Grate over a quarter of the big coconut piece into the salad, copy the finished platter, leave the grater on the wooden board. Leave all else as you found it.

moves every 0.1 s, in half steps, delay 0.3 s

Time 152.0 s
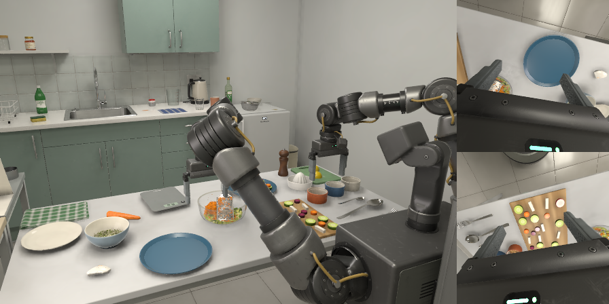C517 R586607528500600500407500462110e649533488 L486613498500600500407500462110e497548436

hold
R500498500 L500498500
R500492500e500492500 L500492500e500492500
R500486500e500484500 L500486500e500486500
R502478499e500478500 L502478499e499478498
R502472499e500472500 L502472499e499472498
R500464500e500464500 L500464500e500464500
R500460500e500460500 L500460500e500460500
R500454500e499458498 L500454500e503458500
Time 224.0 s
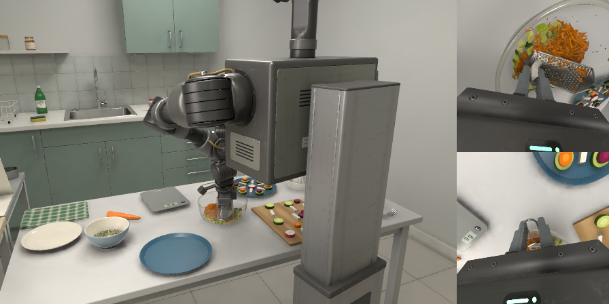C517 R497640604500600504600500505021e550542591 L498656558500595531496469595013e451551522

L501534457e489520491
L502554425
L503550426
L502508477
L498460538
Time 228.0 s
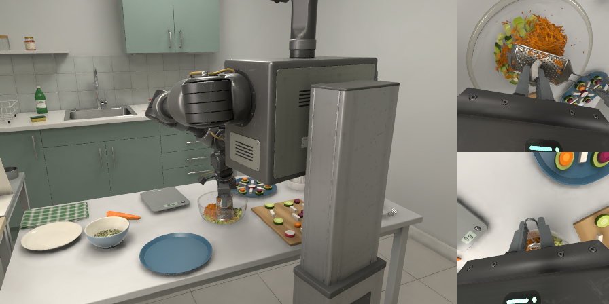C517 R497640604500600504600500505021e550542591 L498649568500595531496469595013e453545524

L502556419
L502538453
L501520483
L502510496
hold
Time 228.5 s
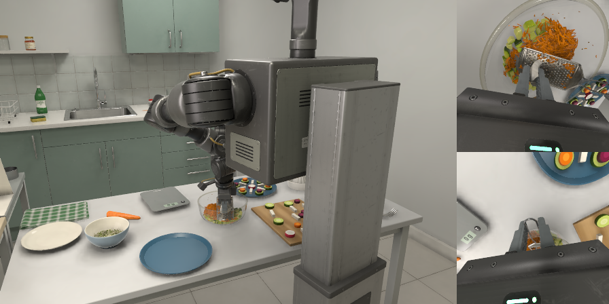C517 R497640603500600504600500505021e550542591 L498655560500595532496468595013e451551521

hold
hold
L499474527e509476511
L497446558e514452520
L498446578e520456520
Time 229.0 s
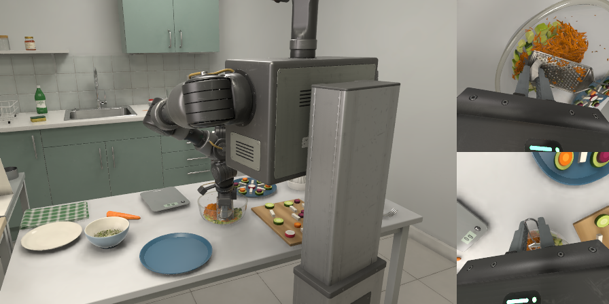C517 R497640604500600504600500504021e550542591 L498656558499595531496469595013e451552521

L497470571e524476516
L499504517
L501534457
L503552424
L503550426
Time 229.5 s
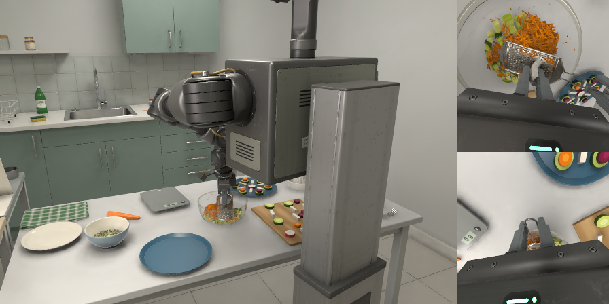C517 R497640604500600504600500505021e550542592 L498648572500595530496470595013e455545525

L500506479
L498460538
L498448575e524456522
L498468572
L500504516
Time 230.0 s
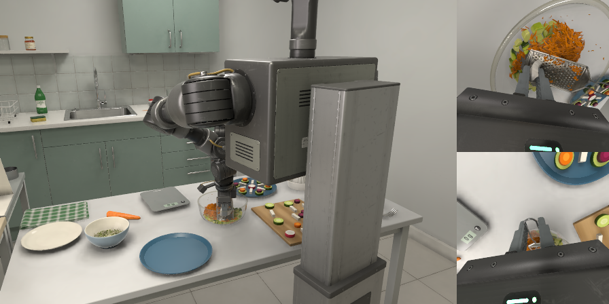C517 R497640603500600504600500505021e549542591 L498655560500595531496469595013e451551522

L499534456
L501552423
L502554422
L504536452
L501518483
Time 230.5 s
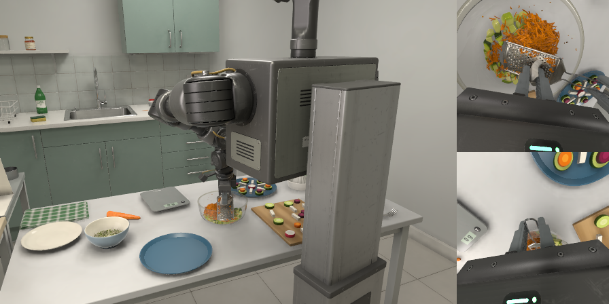C517 R497640604500600504600500504021e550542591 L498650569500595531496469595013e454547524

hold
hold
hold
L499474527e510474512
L497446558e515450521
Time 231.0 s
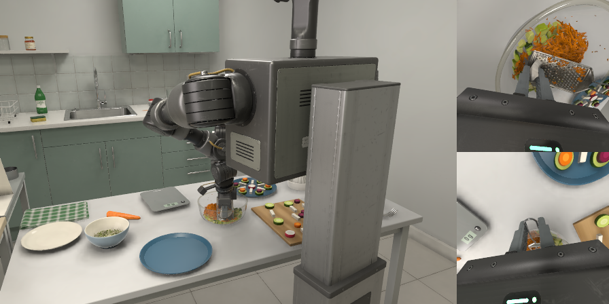C517 R497640604500600504600500504021e550542591 L498656558499595531496469595013e451553521

L498444578
L497470571
L500504518
L501534457
L503552424
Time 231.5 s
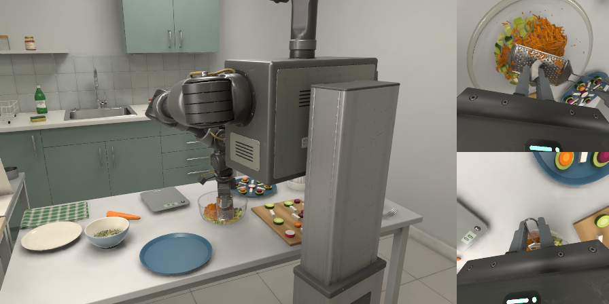C517 R497640604500600504600500505021e550542592 L497649568500595531496469595013e453545524

L503550426
L502504480e499500498
L497460537e509462513
L497450574
L497470571
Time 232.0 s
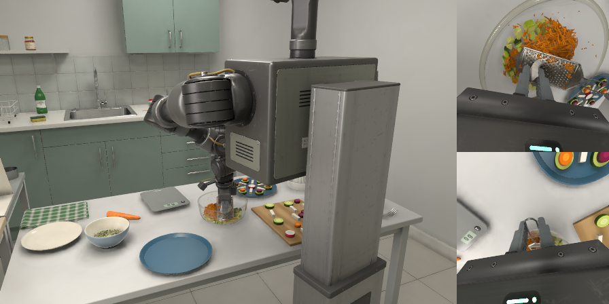C517 R497640603500600504600500505021e550542591 L498655561500595532496468595013e451551522

L500504516
L501532457
L503552424
L503554424e486538483
L503538451e494524490
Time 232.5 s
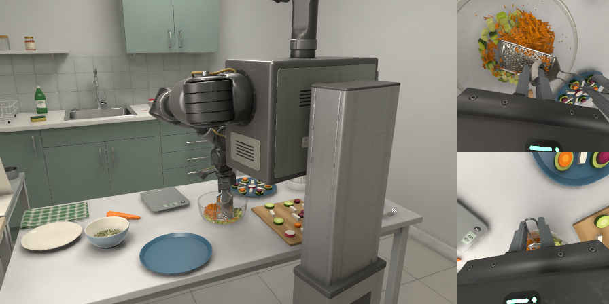C517 R497640604500600504600500505021e550542592 L498648572500595531496469595013e455545524

hold
hold
hold
hold
hold
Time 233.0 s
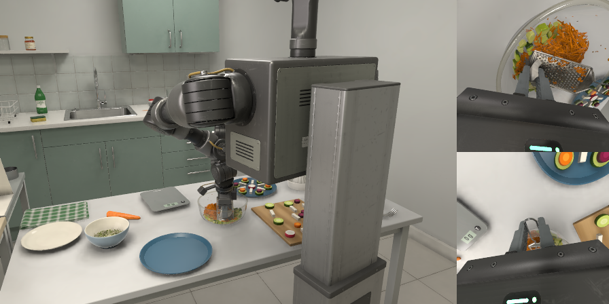C517 R497640604500600504600500505021e550542591 L498657558500595531496469595013e451552521

hold
R502498499
hold
hold
hold
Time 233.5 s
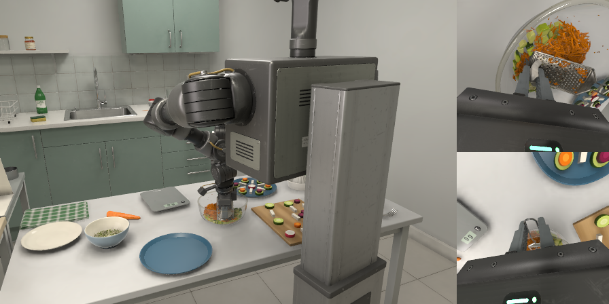C517 R497640604500600504600500505021e550542591 L498657558500595531496469595013e451552521

L499470530
L496444561
L496446579
L496472572
R500500500 L500504518
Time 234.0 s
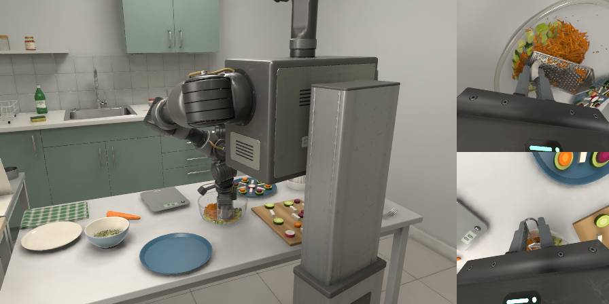C517 R497640604500600504600500505021e550541592 L498655560500595531496469595013e452551522

L502534456
L503550424e481532484
L501546431
L500502482
L498456538
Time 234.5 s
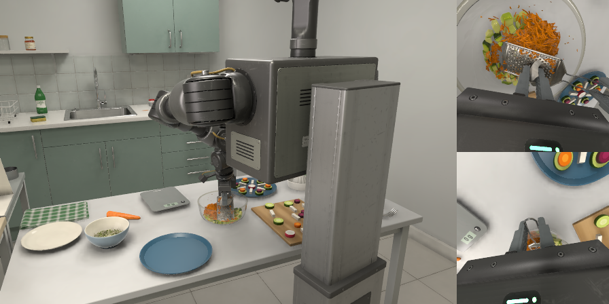C517 R497640604500600503600500505021e550542592 L498651569500595531496469595013e454548523

L497448574
L497470571
L500504518
L502534456
L503552424e483536483
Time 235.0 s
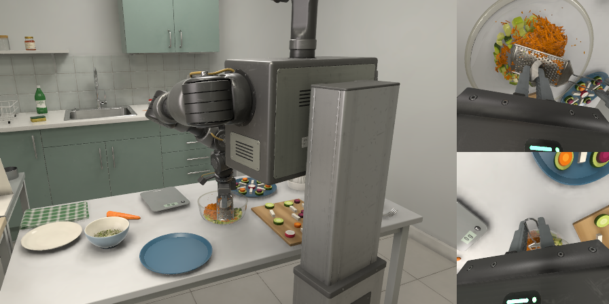C517 R497640604500600504600500505021e550542592 L498649569500595531496469595013e453546524

L501544431
L502502480
L498456538
L497448574
L497470571
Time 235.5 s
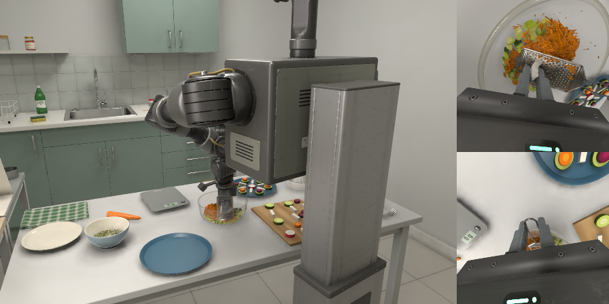C517 R497640603500600504600500505021e550542592 L498656561500595532496468595013e452551522

L500504518
L502534456e489520491
L503552424e484534485
L501544431
L502504480
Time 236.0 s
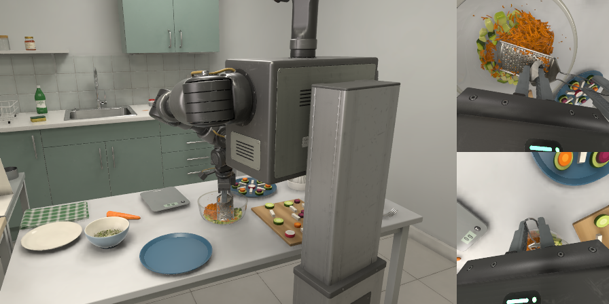C517 R497640604500600504600500505021e550542592 L498649573500595531496469595013e455546524

L498458538
L497448574
L497468574
L500504518
L502534456e492524491
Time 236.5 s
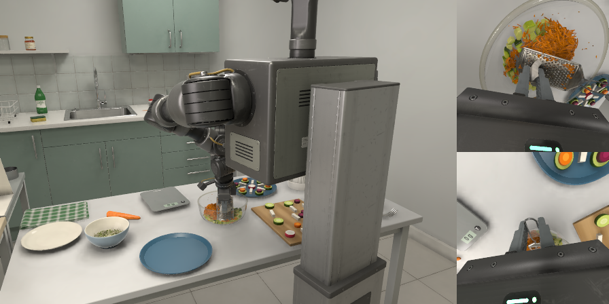C517 R497640603500600504600500505021e550542592 L498654562500595531496469595013e452548523

L503550424e484534485
L503546429
L502502480
L497456539
L495448575
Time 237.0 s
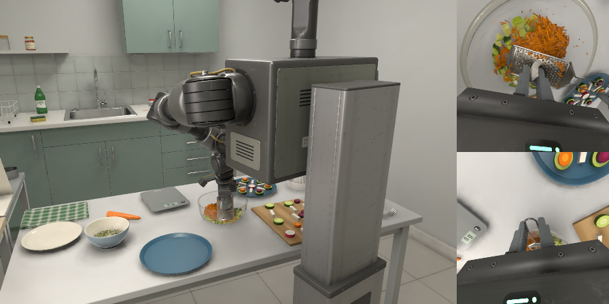C517 R497640604500600504600500505021e550542592 L498652567499595531496469595013e453549523

L498470572
L500504518
L502534456e494520492
L503550424
L501544431
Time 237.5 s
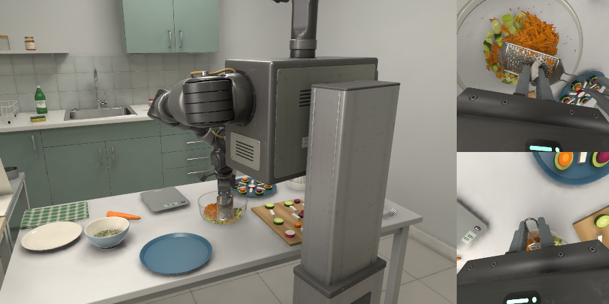C517 R497640604500600504600500505021e550542592 L497648573500595530496470595013e455546524

L502504480
L498456538
L497446574
L498468572
L500506518
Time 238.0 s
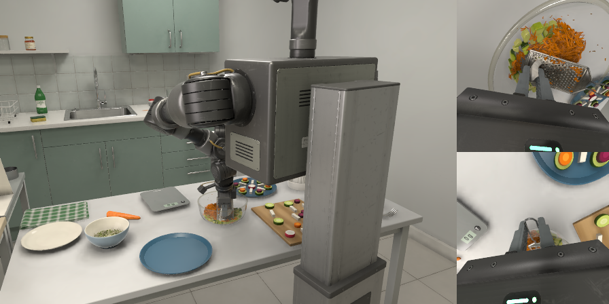C517 R497640603500600504600500505021e550542592 L498655561500595531496469595013e452551522

L501534457e489520491
L502552422
L503546429
L502504480
L498458538
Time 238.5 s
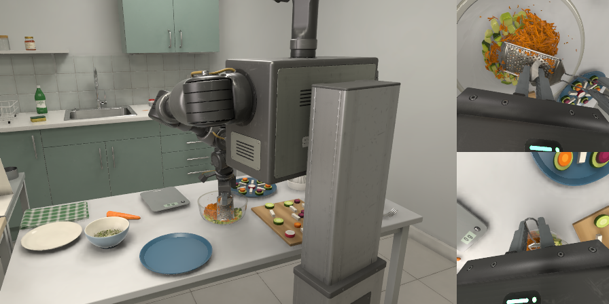C517 R497640604500600504600500504021e550542592 L498651569500595531496469595013e454547524

L497446574
L497468571
L500504518e514498507
L503534458
L503550424
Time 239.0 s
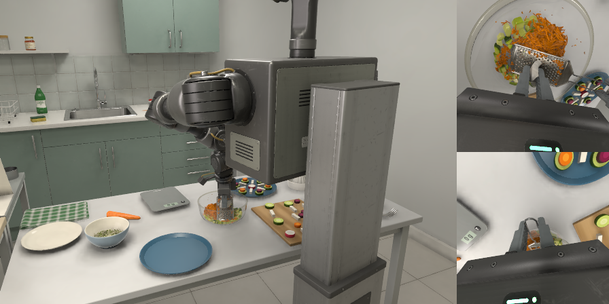C517 R497640604500600504600500505021e550542592 L498649569500595531496469595013e453547524

L502546428
L500502479
L497456539
L498448575
L498468572e530476519
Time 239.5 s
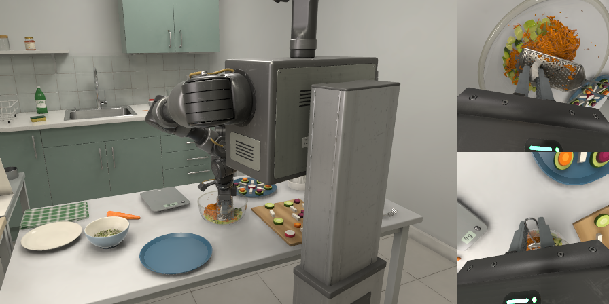C517 R497640603500600504600500505021e550542592 L498656561500595531496469595013e452551522

L500504518e514498507
L501534457
L503550424
L503546429
L502502480
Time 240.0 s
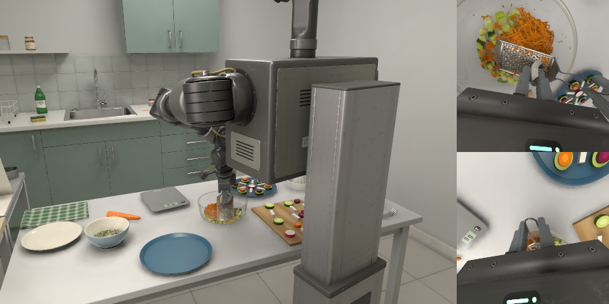C517 R497640604500600504600500505021e550542592 L498649573499595531496469595013e455546525

L498458538
L498448575e520456520
L497470571e526474518
L499504517e512502505
L499534456
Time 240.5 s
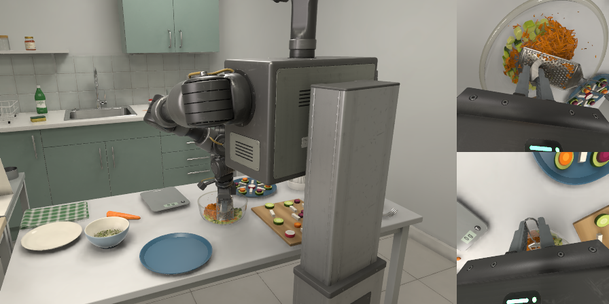C517 R497640603500600504600500505021e550542592 L498652565500595531496469595013e452548522

L502550425
L503550426
L504536452
L501516483
L502506499
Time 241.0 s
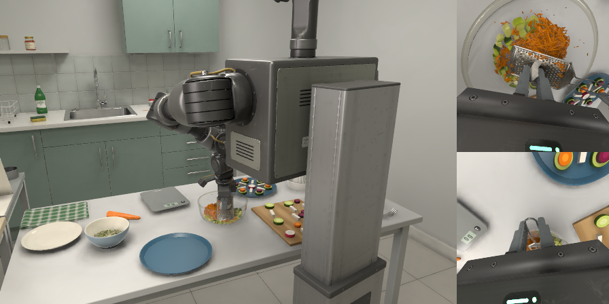C517 R497640604500600504600500505021e550542592 L498653565500595532496468595013e453549522

hold
hold
hold
L500498506
L499472530
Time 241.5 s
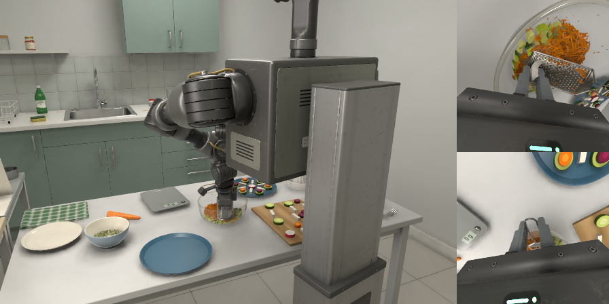C517 R497640604500600504600500504021e550542592 L498658559499595531496469595013e451553521

L498444559e514452520
L497446576
L496468572
L500504518
L502534459
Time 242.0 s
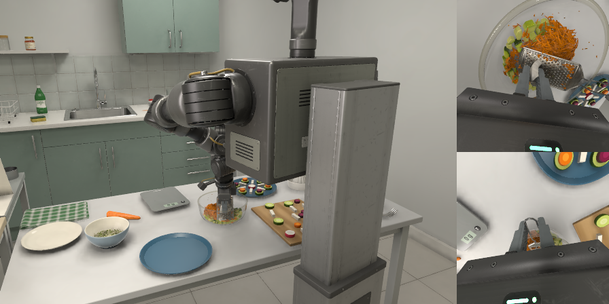C517 R497640604500600504600500505021e550542592 L498652565500595531496469595013e452548523

L503554424
L502550425e483536483
L502506477e497498500
L498460538
L497450574
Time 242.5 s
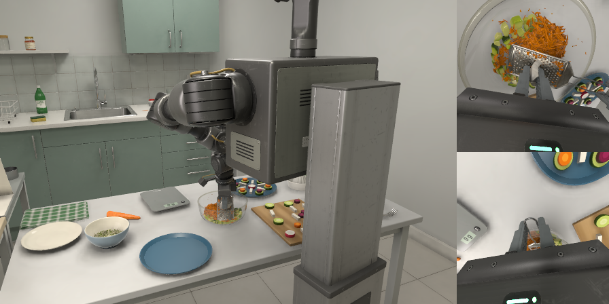C517 R497640604500600504600500505021e550542591 L498653565499595532496468595013e453550522

L499470569
L499504517
L499534456
L502554422
L503548429e487534485
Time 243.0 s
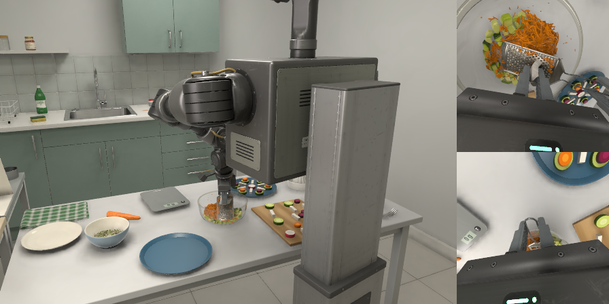C517 R497640604500600504600500505021e550542592 L498648573500595530496470595013e455545525

L502506480
L498460538
L497448574
L498468572
L500504518
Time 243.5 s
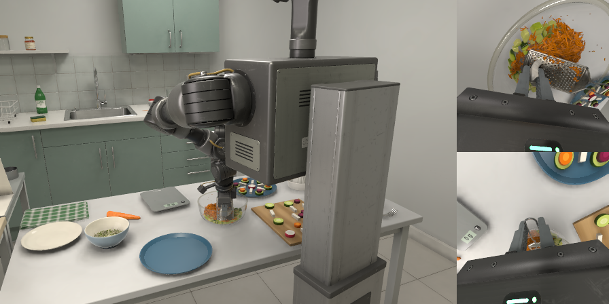C517 R497640603500600504600500505021e550542592 L498655561500595531496469595013e452551522

L502534456
L503554424e479536481
L502550428e487532485
L500506479
L499462535
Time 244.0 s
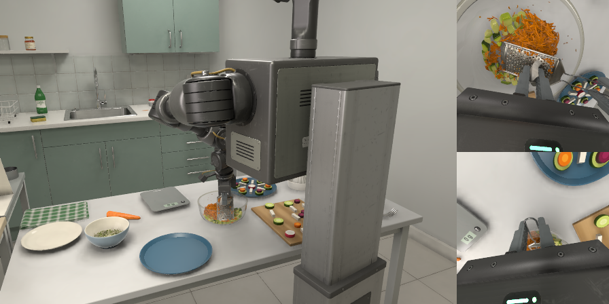C517 R497640604500600504600500504021e550542592 L498651569500595531496469595013e454548523

L497450574
L498470572
L500502518
L502534456
L503552424e480536483
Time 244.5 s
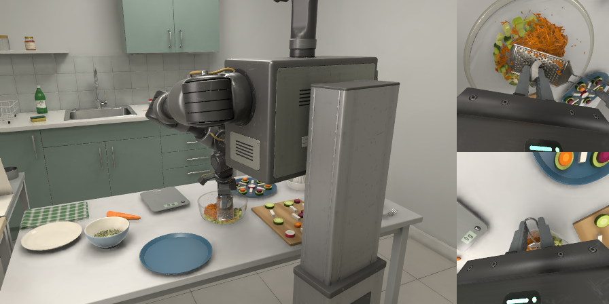C517 R497640604500600504600500505021e550541592 L497650569500595531496469595013e454546524

L502550428
L500506479
L499464535
L497450574
L499470569
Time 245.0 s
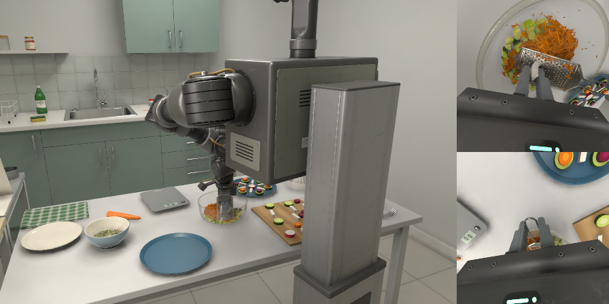C517 R497640603500600504600500505021e550542592 L498655562500595532496468595013e452551522

L500504516
L501534455e492522491
L503552424e483536483
L502548428e483536483
L502508477e495504497
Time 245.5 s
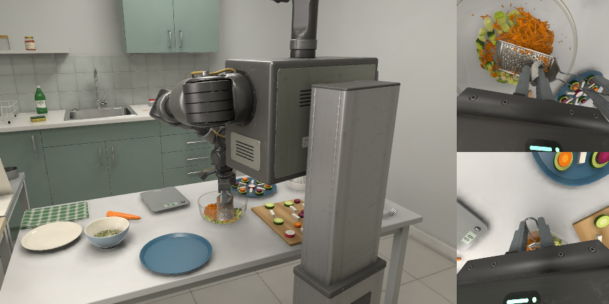C517 R497640604500600504600500504021e550542592 L498649573499595531496469595013e455546524

L497462537
L495448575
L498468572
L500504516
L501534455
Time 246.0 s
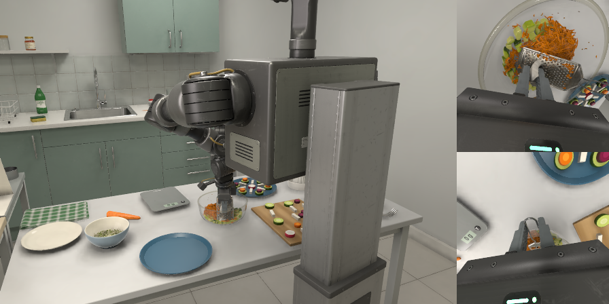C517 R497640604500600504600500505021e550541592 L498652565500595531496469595013e453548523

L502552422
L503548429e487534485
L502506480
L500462537
L497448574
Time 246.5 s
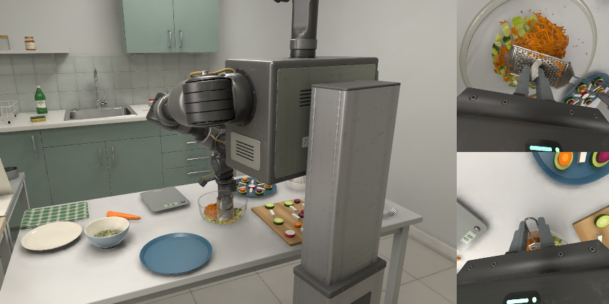C517 R497640604500600504600500505021e550542592 L498653565500595532496468595013e452550522

L497468571
L500504518
L502536456e492524491
L502554422e483536483
L502554422
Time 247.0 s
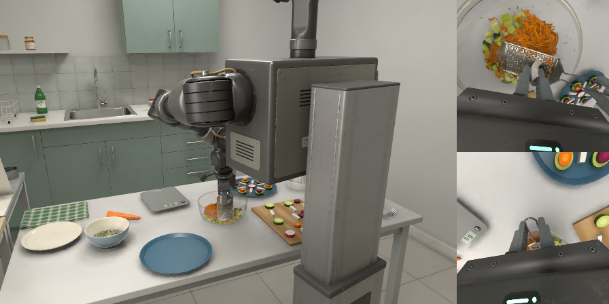C517 R497640604500600504600500505021e550542592 L497648573500595530496470595013e455546524

L503538451
L501520483
hold
hold
hold
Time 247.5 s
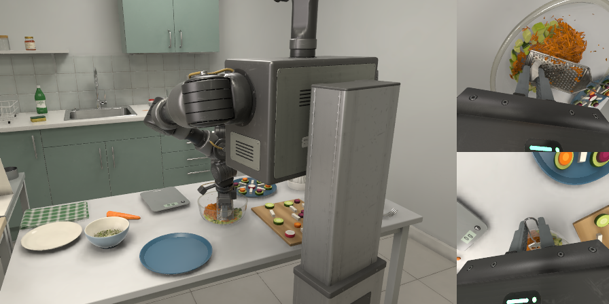C517 R497640603500600504600500505021e550542591 L498657559500595532496468595013e452552521

L499474527
L497446558
L496444579
L497468571
L500504516
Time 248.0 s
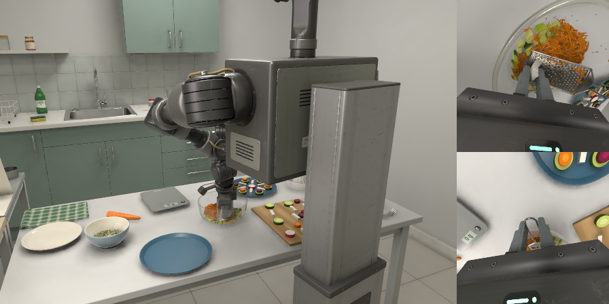C517 R497640603500600504600500505021e550542592 L498656560500595531496469595013e452551522

L502534456e494522492
L503552424
L502548428
L500506479
L498460538
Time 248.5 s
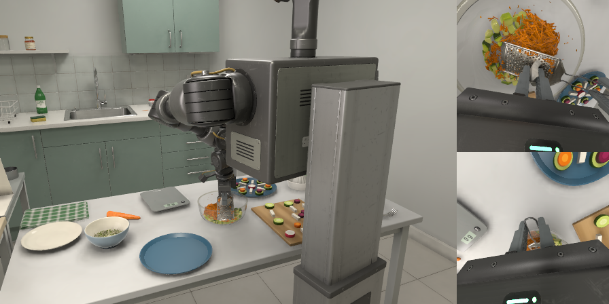C517 R497640604500600504600500504021e550542592 L498651569500595531496469595013e454548524

L498448575
L498468572e526472518
L500504518
L502534456
L502554422
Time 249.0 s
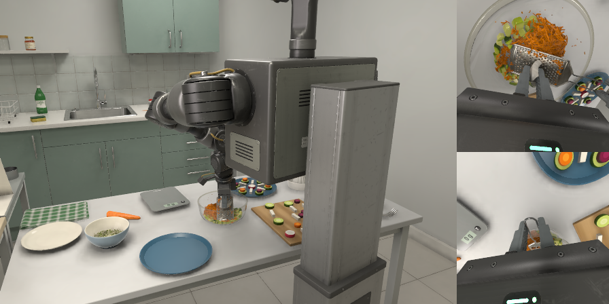C517 R497640604500600504600500505021e550542592 L498650569500595531496469595013e453547524

L502552425
L503538451
hold
hold
hold
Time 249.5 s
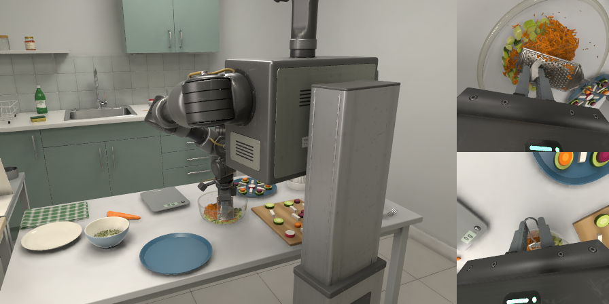C517 R497640603500600504600500505021e550542592 L498656561500595532496468595013e452552521

hold
hold
L498474528e508472512
L497446558
L497446576
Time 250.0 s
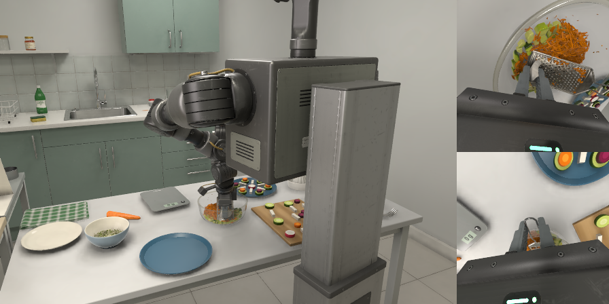C517 R497640604500600504600500505021e550541592 L498657559500595531496469595013e451553521

L497470571
L500504518
L502534456
L502552422
L502550428e483534483
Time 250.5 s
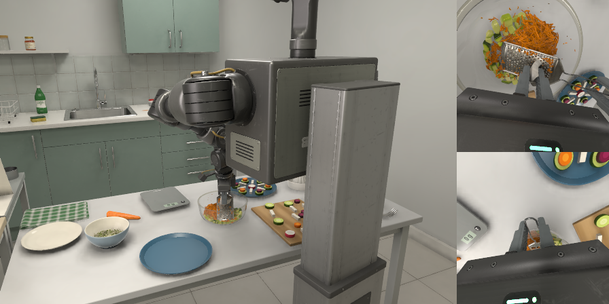C517 R497640604500600504600500505021e550542592 L497649571500595531496469595013e455546525

L500506479
L499462535
L498448575
R501500502 L498468572
L500504518
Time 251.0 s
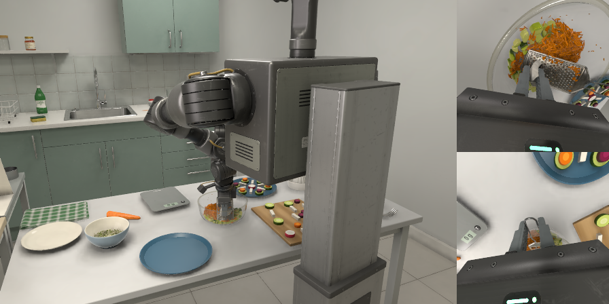C517 R497640603500600504600500505021e550542592 L498655561500595531496469595013e452551522

L502534456e489520491
L502552422
L502554422
L504538452
hold
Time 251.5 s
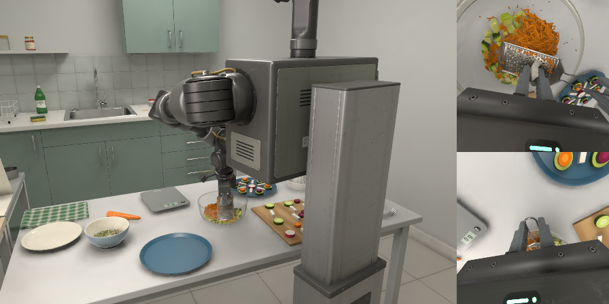C517 R497640604500600504600500504021e550542592 L498651569500595531496469595013e454547524

hold
hold
L499498498
hold
hold
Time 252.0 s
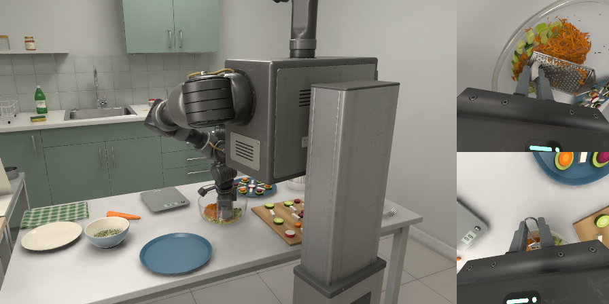C517 R497640604500600504600500505021e550542592 L498658559500595531496469595013e452553521

hold
R500500500
hold
hold
R500500500
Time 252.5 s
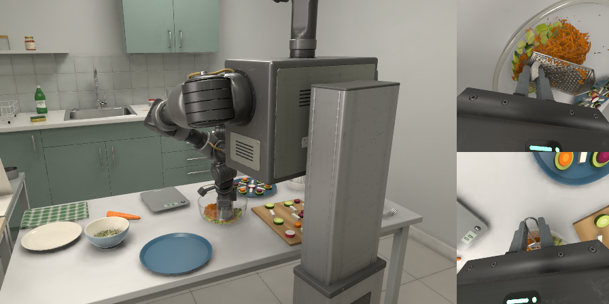C517 R497640604500600504600500505021e550542592 L498658559500595531496469595013e451553521

hold
hold
hold
R500500500
hold
